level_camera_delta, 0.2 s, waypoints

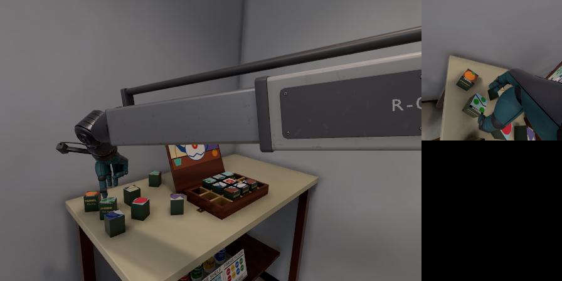R -298 304 653, 1 100 -1, -12 1 99, 65, tips 15 8 122, 24 88 123, 7 88 123, -8 31 78, -18 32 70. Base. Camera 390, 1 22 98, 100 -4 0

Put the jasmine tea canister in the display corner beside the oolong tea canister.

R496508499500499501501t500499500i500500500m500501500r500500499l500500500 B500500500
